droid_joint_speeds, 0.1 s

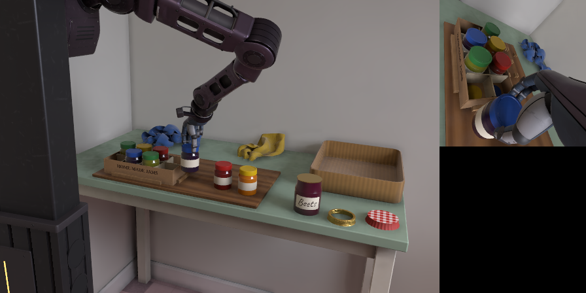R joints 34 69 -81 112 32 -24 30, 369 -214 936, 0 1 -100, 78 62 1, 45, tips 13 10 104, 20 68 105, 5 68 105, -8 34 50, -18 33 45. Torso joints 862. Base. Camera -751 -594 1315, 92 24 -30, 26 -97 3

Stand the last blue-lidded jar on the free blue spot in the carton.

[0.56, -0.49, -0.23, -0.21, 0.20, -0.36, 0.06, 0.62, 0.000, 0.000, 0.000, 0.000, 0.000, 0.000, 0.000, 0.000, 0.000, 0.000, 0.000, 0.000, 0.000, 0.000, 0.000, 0.002, 0.000, 0.000, 0.00]
